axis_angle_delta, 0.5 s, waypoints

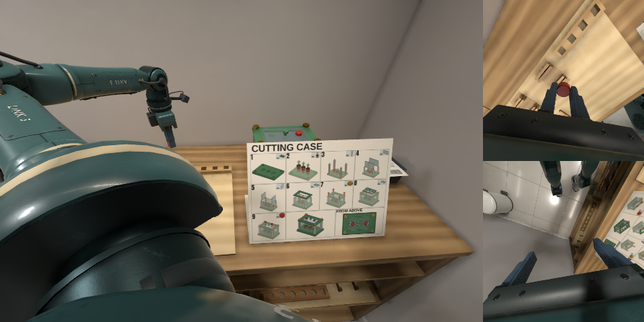R 329 -126 383, 0 0 -100, 0 100 0, 110. L 215 652 193, 0 0 -100, -8 -100 0, 24. Base. Head 53 38. Camera 81 68 540, 47 62 -62, 80 -61 0

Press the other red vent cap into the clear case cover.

right position: 0.0 0.0 0.0
left position: 18.5 -7.6 1.2; rotation: -0.32 -0.21 0.92 1.1; gripper: 0.0
